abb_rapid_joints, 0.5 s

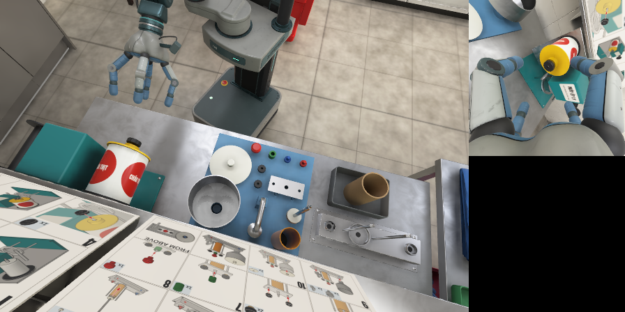R joints 81 -110 10 105 8 10 72, 604 76 305, 77 28 -57, 51 -80 30, 119, tips 0 -69 157, 70 0 157, 0 69 158, -70 0 157. Torso joints 540. Base. Camera 783 501 850, -31 -20 -93, -58 82 2
MoveAbsJ [80.6,-110.3,10.4,104.6,8.2,10.1,72.4], vmax, fine, tool0;
g_MoveTo 119.3;
Set_thumb [0.0,-69.2,157.3];
Set_index [69.5,0.0,157.3];
Set_middle [0.0,69.1,157.7];
Set_ring [-69.5,0.0,157.5];
Set_torso [540.1];
Set_base [0.0,0.0,0.0];

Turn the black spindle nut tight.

Stop;
